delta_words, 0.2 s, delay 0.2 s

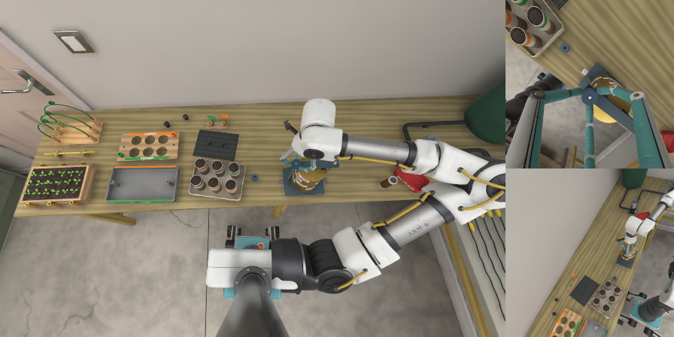R 160 728 301, 0 100 0, 98 0 21, 32, tips 0 -22 198, 19 12 200, -19 11 200. Base. Camera 961, 0 93 36, 100 0 0

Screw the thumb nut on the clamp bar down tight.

R right 0 ccw 46 open 8t500497500i504502499m495502499 B500500500
